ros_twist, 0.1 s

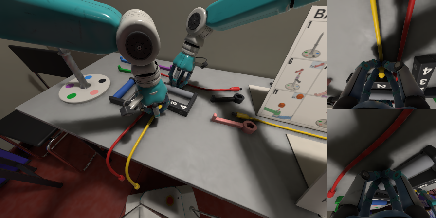R 529 -115 17, -13 33 -94, -75 59 31, 0, tips 0 -7 122, 8 0 122, 0 6 121, -8 0 122. L 389 -19 24, 7 -9 -99, -11 99 -10, 13, tips 0 10 123, 10 0 123, 0 -16 123, -17 0 123. Base. Head -8 48. Camera 154 -11 295, 66 -9 -74, -14 -99 0

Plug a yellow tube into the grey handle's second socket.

right_twist: {linear: {x: -0.018, y: 0.012, z: -0.007}, angular: {x: 0.00, y: 0.00, z: 0.00}}
right_gripper: {position: 0.000}
right_thumb: {thumb_x: 0.000, thumb_y: 0.000, thumb_z: 0.000}
right_index: {index_x: 0.000, index_y: 0.000, index_z: 0.000}
right_middle: {middle_x: 0.000, middle_y: 0.000, middle_z: 0.000}
right_ring: {ring_x: 0.000, ring_y: 0.000, ring_z: 0.000}
left_twist: {linear: {x: 0.009, y: -0.007, z: 0.003}, angular: {x: 0.00, y: 0.00, z: 0.00}}
left_gripper: {position: 0.000}
left_thumb: {thumb_x: 0.000, thumb_y: -0.030, thumb_z: -0.030}
left_index: {index_x: -0.030, index_y: 0.000, index_z: -0.040}
left_middle: {middle_x: 0.000, middle_y: 0.030, middle_z: -0.040}
left_ring: {ring_x: 0.030, ring_y: 0.000, ring_z: -0.040}
cmd_vel: {linear: {x: 0.000, y: 0.000}, angular: {z: 0.00}}
head: {pan: 0.00, tilt: 0.00}
